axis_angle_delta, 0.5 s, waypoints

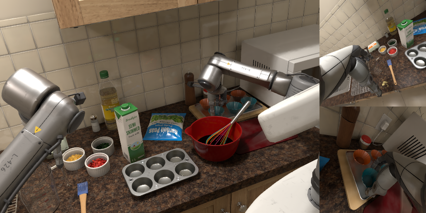R 771 -356 57, 0 0 -100, 50 -87 0, 71, tips 11 7 134, 26 95 136, 7 93 135, -11 43 72. L 543 341 311, 0 0 -100, -100 0 0, 104, tips 9 10 133, 25 -112 135, 7 -113 135, -11 -113 131. Base. Camera -110 371 735, 78 -39 -49, -50 -86 -10

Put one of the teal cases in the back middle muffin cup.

right position: 0.0 0.0 0.0; rotation: 0.04 -0.47 0.88 0.6; gripper: 5.6; thumb: 0.0 0.3 0.0; index: 0.0 0.4 0.0; middle: 0.0 -0.3 0.0; ring: 0.0 0.1 -0.4
left position: 0.0 0.0 0.0
base: 0.0 0.1 0.0
